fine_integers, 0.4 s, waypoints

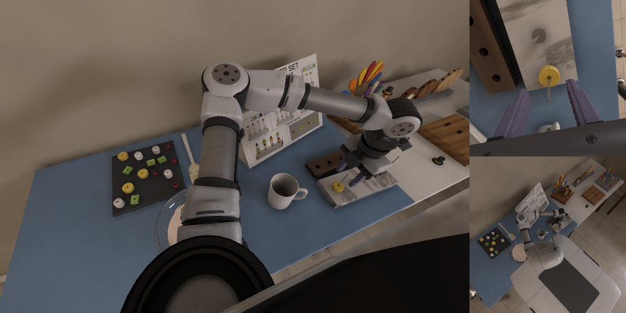R 401 -458 116, 0 0 -100, -100 5 0, 47. Base. Head -22 52. Camera 239 -28 606, 57 -23 -79, -38 -93 0
40061,-45832,11597,-21675,22693,-56,4700,0,0,0,-3848,9084

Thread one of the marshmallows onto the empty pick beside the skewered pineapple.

43756,-42396,15739,-21667,22681,-34,3800,9,-3,0,-3856,9083
